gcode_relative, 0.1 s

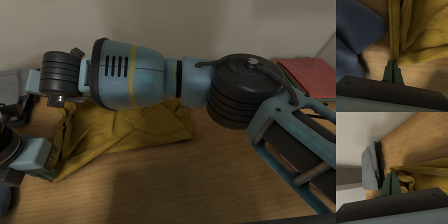R 564 284 71, 48 59 -66, 17 -79 -59, 2. L 355 254 27, 1 -1 -100, 0 -100 1, 3. Base. Head -5 52. Camera 220 -7 397, 61 -5 -79, -9 -100 0

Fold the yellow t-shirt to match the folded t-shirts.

T1 G91 G1 X-7.2 Y1.3 Z-6.8 A0.0 B-0.5 C-0.3 S0.7
T2 G91 G1 X0.0 Y0.0 Z0.0 A0.0 B0.0 C0.0 S0.9
